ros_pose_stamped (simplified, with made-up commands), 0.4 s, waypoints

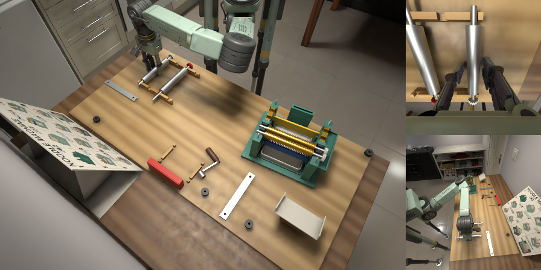R 401 -327 48, 0 0 -100, -50 -87 0, 40. Base. Camera 1196 -11 795, -54 -9 -83, -12 99 -3
pose: {position: {x: 0.4005, y: -0.3270, z: 0.0481}, orientation: {x: -0.966, y: 0.259, z: 0.000, w: 0.001}}
gripper: {position: 0.0396}
base: {forward: 0.0000, left: 0.0000, turn_left: 0.000}

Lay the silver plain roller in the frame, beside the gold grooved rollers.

pose: {position: {x: 0.4006, y: -0.3269, z: 0.0484}, orientation: {x: -0.966, y: 0.259, z: -0.001, w: 0.000}}
gripper: {position: 0.0000}
base: {forward: 0.0005, left: -0.0001, turn_left: -0.001}
